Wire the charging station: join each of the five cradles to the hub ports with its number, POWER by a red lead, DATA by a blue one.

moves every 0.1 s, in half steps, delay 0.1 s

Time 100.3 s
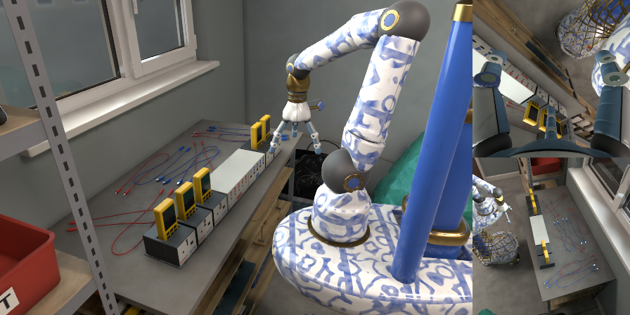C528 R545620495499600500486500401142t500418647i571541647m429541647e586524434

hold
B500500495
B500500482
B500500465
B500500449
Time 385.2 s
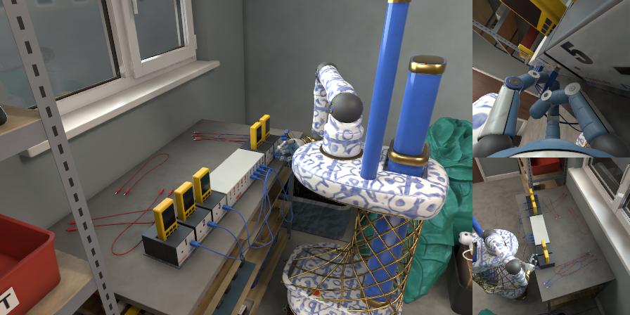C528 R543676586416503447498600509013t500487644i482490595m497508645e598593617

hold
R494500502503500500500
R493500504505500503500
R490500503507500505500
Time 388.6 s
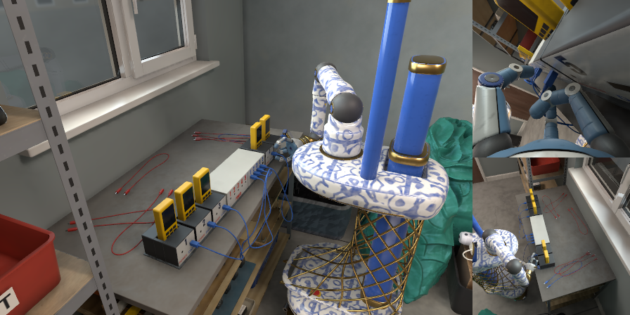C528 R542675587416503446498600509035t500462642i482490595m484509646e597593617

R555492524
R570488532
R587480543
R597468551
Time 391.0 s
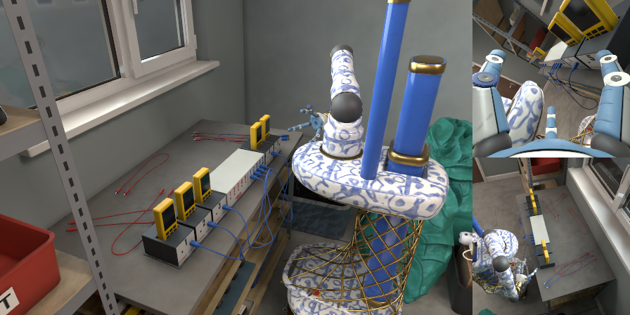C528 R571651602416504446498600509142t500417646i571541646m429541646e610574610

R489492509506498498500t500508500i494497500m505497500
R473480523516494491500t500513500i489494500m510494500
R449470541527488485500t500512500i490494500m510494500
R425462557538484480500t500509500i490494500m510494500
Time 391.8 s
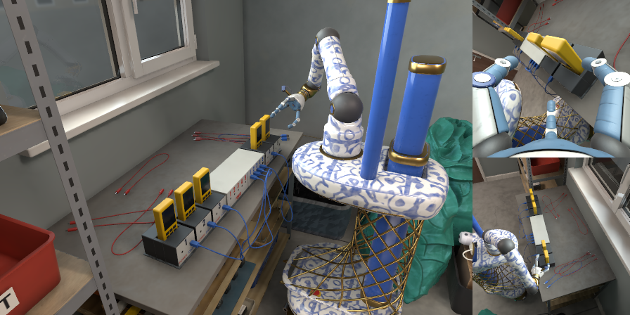C528 R544641622435550443514582555104t500437647i550529647m450529647e587554600

R386498558557478477500t500507500i490494500m510494500
R393518550560480478500t500509500i490494498m510494498
R402538539561480479500t500509500i490494494m510494494
R415556530562480481500t500509500i490494490m510494490
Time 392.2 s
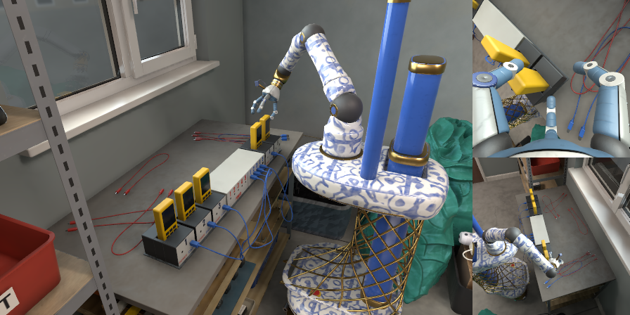C528 R521645634454580461513549586078t500447647i537521645m462522645e571551593

R432574522565478484500t500508500i489494488m511494488
R451588510565478486500t500511495i490494491m510494491
R470588502559480489500t500512491i490495495m510494495
R487576498549482492500t500512489i491495499m509495499
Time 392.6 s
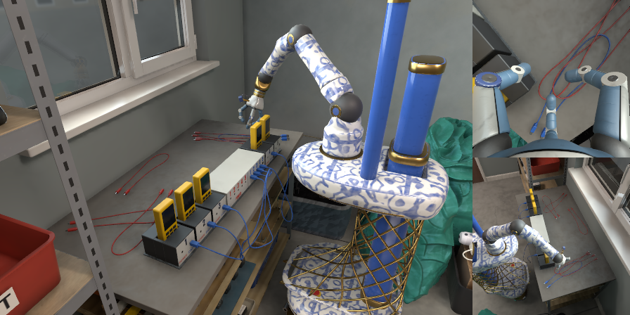C528 R510663638466594495500505600049t500460642i525514633m475514633e559551587

R500562494537486494500t500512491m509495500
R505548493529490496500t500510494i496497500m504498500
R505532493519494497500t500507497i496498500m504498500
Rt500505499i497498500
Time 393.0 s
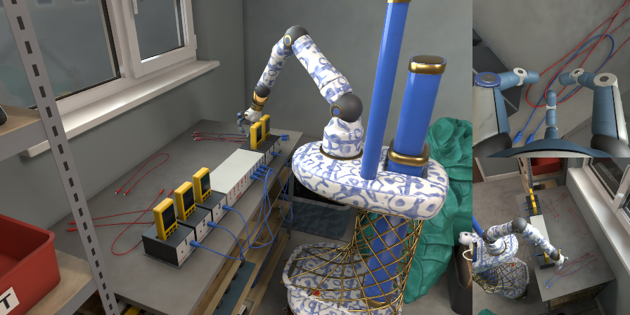C528 R509673638469594513492484598029t500473633i518510633m482510633e557551586

Rt500504500
Rt500506500
Rt500503499i497499498m502499498
R497508500t500506497i491495495m508495495
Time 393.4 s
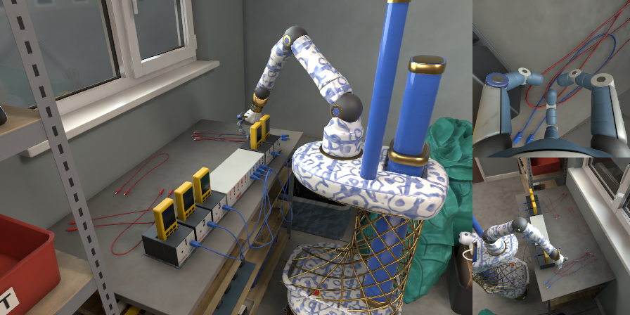C528 R509673637470594513492483598022t500479632i516509633m484509633e557552586

R487520500501498502500t500509494i487492490m513492490
R479530503t500509495i489493492m511493492
R474536504501500502500t500498503i507504504m493504504
R477536501
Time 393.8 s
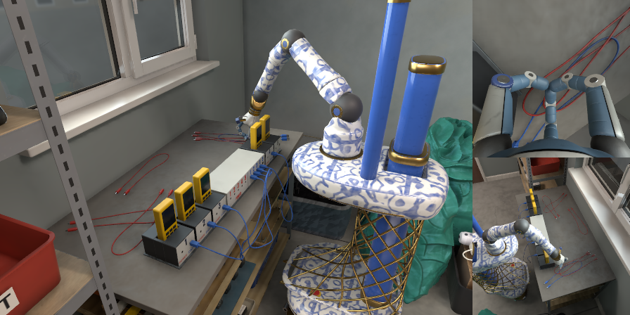C528 R505679638469594514491483598003t500487628i507503626m492503627e554557589

R487530500501500502500
R496522501
R499518498m499501501
R499512498
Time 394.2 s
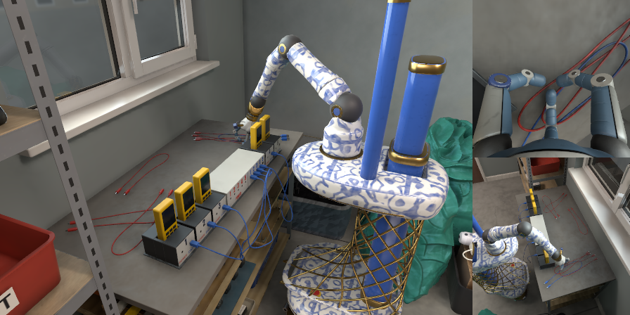C528 R503685638468594514491482598021t500481633i515509632m484509632e553561591

R500510500
hold
R500508500
hold
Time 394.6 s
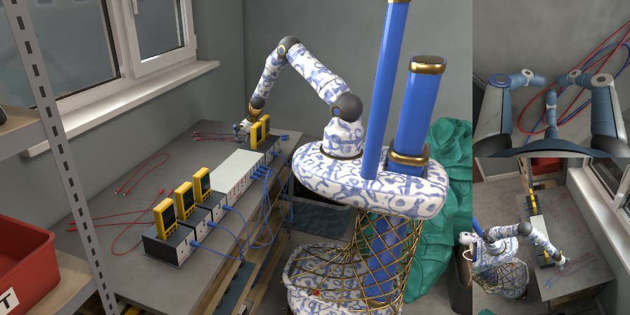C528 R503685638469594514492482598020t500482632i516509632m485509632e552561591

hold
R501508502t500505501i496498501m503498501
R503508503
R501510504i496498500m503498501
R501510504t500504500i495497499m504498500
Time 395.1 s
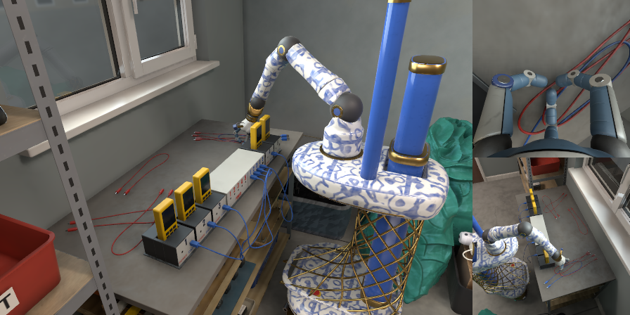C528 R504685639469594515492482598013t500486632i513507633m487508632e551561591

R501512504t500504501i495497500
Rm504498501
Rt500504501i496497500
R498510501t500504501i495497500m503499501
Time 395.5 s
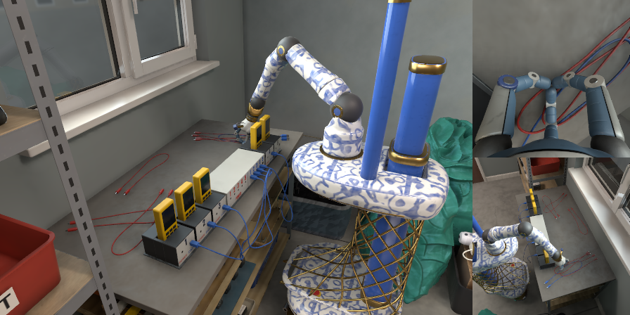C528 R504685639470594515492482598004t500491632i508505633m490505632e551562591

Rt500504501m503498501
Rt500505500i499499499m504498501
Rt500501499i498499498m501500500
Rt500508494i488493490m510494492
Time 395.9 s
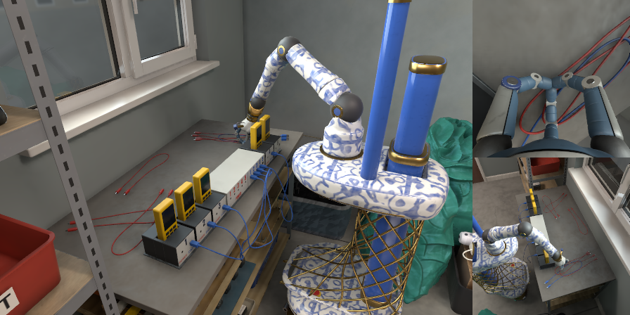C528 R504685639470594515492482598000t500494634i507504634m491505633e552562591

Rt500515487i479488480m518489483
R498504501t500520482i474485471m524486475
R497496500t500519483i476485473
R500486500
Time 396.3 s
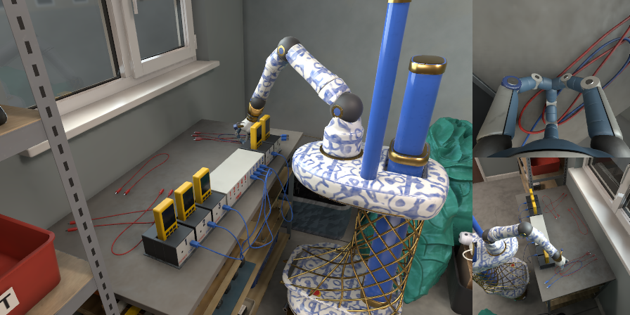C528 R504685639470594515492482598000t500495632i504504633m492505632e552561591

R500478500
R500470500t500516487i480487479m520488481
R500462500t500512490i485489484m516490486
R500458500t500509493i488491489m512493491
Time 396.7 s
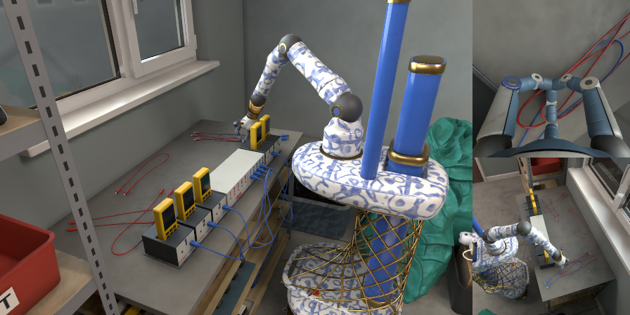C528 R504680639468594514492482598000t500495632i504504633m492505632e553557589

R500458500
R500474500
hold
hold
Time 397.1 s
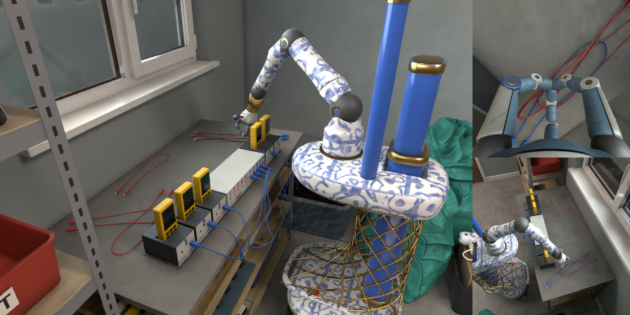C528 R504673639468594514492482598000t500495633i504504633m492505632e554554586

hold
R497472497500498500500
R495444491
R490416485500496500500
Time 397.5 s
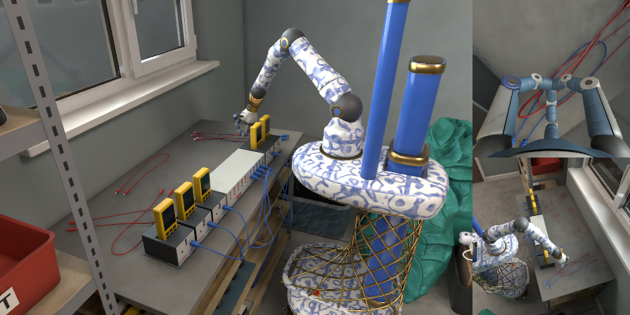C528 R504669639468594514491482598000t500495633i504504633m492505632e555550583

R486396483499496498500
R478384477499494498500t500511491i486490486m515491488
R467382473499494498500t500513489i484489483m517490485
R450388466499494498500t500515488i482487481m519489483
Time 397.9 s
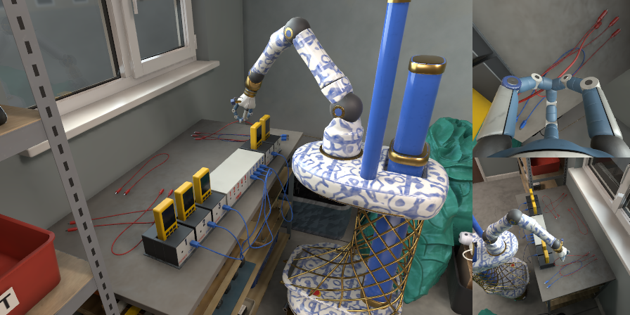C528 R500646634468594513487482598000t500495633i503504633m492505632e557539570

R433398462499494498500t500517486i480486478m521488480
R417414458500494500500t500518485i478485475m523487477
R406430455500494500500t500519483i478485473m524486475
R395446451500494500500
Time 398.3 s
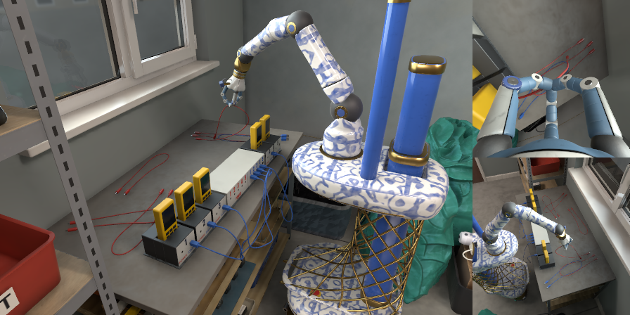C528 R484625626468594511483483597000t500495633i503504633m492505632e553537562

R390464449499494498500
R386484447500492500500
R388502443500492500500
R400524433500492500500
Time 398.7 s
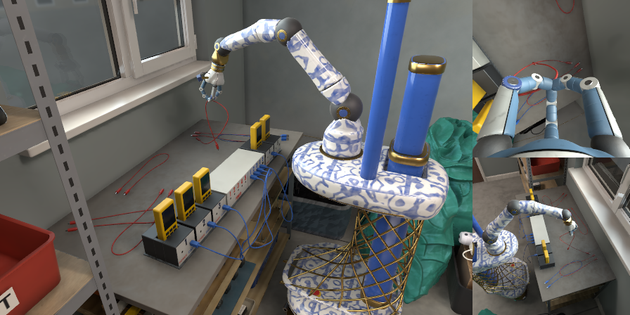C528 R460619615468594509478483596000t500495632i503504633m492505632e541546559

R414544424501492502500
R439562413501494502500
R465574407498494501500
R485578402498492501500
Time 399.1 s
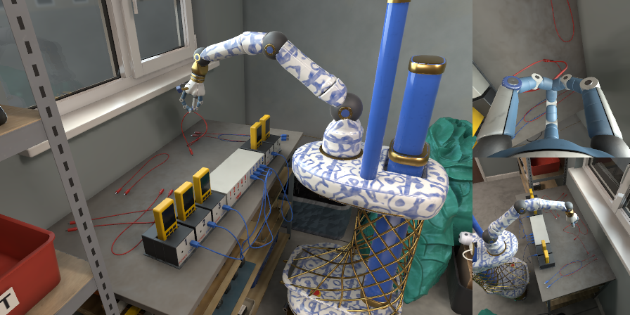C528 R443630597469595508473483595000t500495632i503504633m492505632e532553553

R497578402500492500500
R509578400500494500500
R516578399500494500500t500518485i479485476m522487478
R519576399500494500500t500515488i482487481m519489483
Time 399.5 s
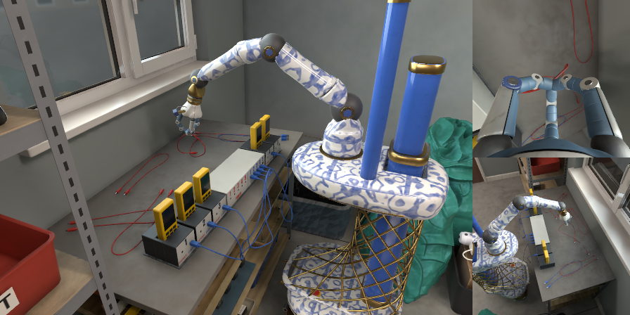C528 R443647575468595506468483593000t500495632i503504633m492505632e530552543

R519576399499494498500t500512491i486489486m515491487
R520576401499494498500t500510493i489491489m512492490
R520574404502494499500
R519562418
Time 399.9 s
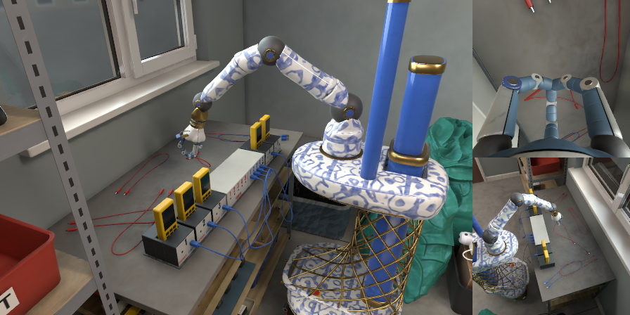C528 R447664554468595504464484592000t500495633i503504633m492505633e527555533

R515548434500496500500
R512534453
R510526465499498498500
R504512480
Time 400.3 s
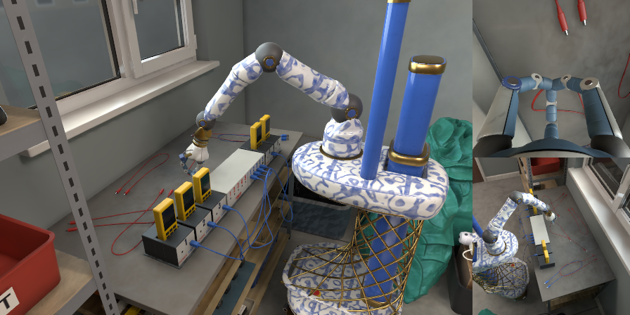C528 R450674540469595504461483591000t500495633i503504633m492505633e525558527

hold
hold
R500500500
Rt500509493m512493491
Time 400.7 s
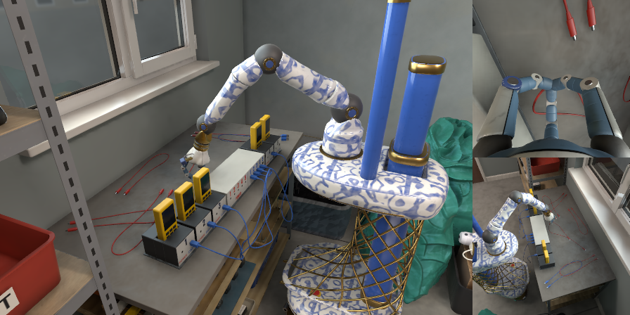C528 R450675539469595504461484591000t500495633i503505633m492505633e525558527

Rt500500502i497495499m505497500
Rt500480513i521509515m482510515
Rt500448518i546524518m454526518
Rt500437512i558532511m448530513
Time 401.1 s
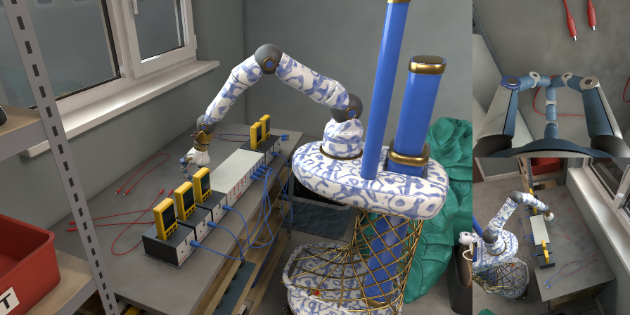C528 R450675539469595504461484591037t500474646i521512647m476514647e525558527

Rt500446501i544525501m457525501
Rt500470495i528516495m474515494
Rt500486496i515509495
Rt500495498i508505497
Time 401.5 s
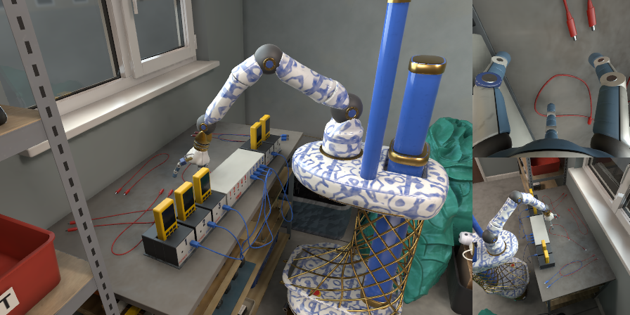C528 R450675539469595504461484591142t500420647i567539648m432539648e525558527

hold
R500496500m499501500
R506484500
R510468499
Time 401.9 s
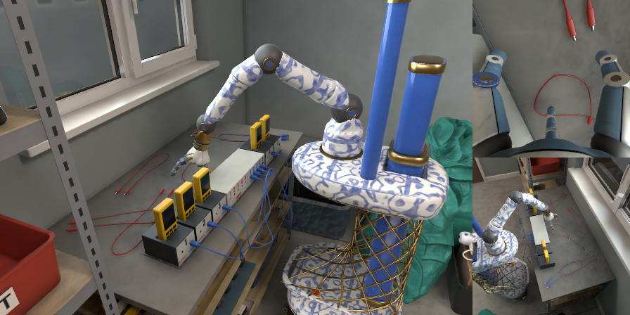C528 R450674539469595504461484591142t500418646i571541646m429541646e526557527

R514458498
R514456498
R514464498
R514472498t500496498
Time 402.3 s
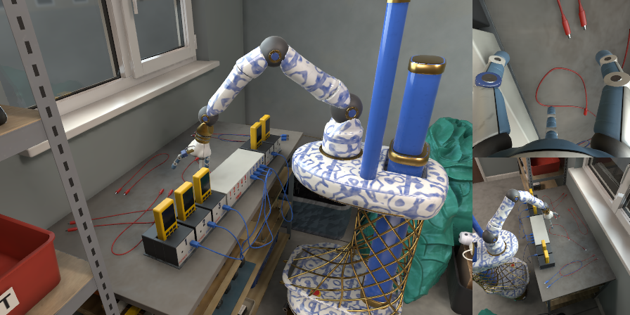C528 R453665539468595504462484591142t500423648i571541646m429541647e531550526

R510484497t500494498
Rt500493497
Rt500491497
Rt500491496
Rt500497499i497498500m502499500
Ri488493504m509495503
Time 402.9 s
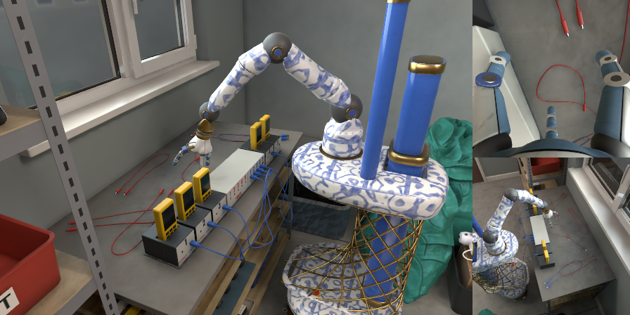C528 R453663539468595504462484591142t500422648i571541646m429541647e532549526

Rt500497499i480488506m513492504
Ri480488504m513492503
Ri480488503m510494502
Ri479488500m508495500
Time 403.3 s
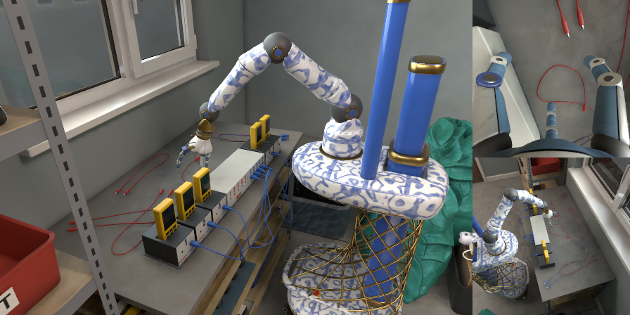C528 R454663538469595504462484591118t500424649i551529652m442533650e532549526

Rt500501498i480489499m507496500
Rt500505500i480489497m507496499
Rt500506500i480489495m507496499
Rt500512501i481489494m506496499
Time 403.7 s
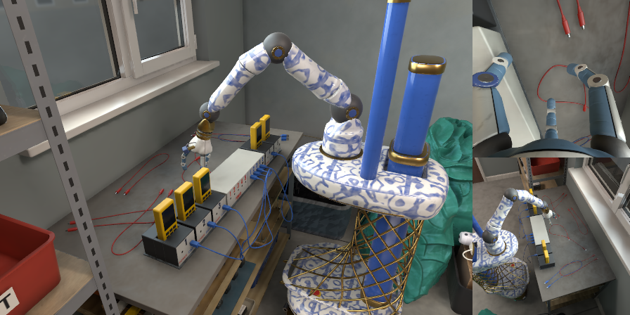C528 R454663538469595504462484591091t500427648i527516650m451528650e532549526

Rt500513500i482489492m506497498
Rt500513500i483490491m506497498
Rt500513498i483490489m505497498
R500500506500502500500t500509498i484491488
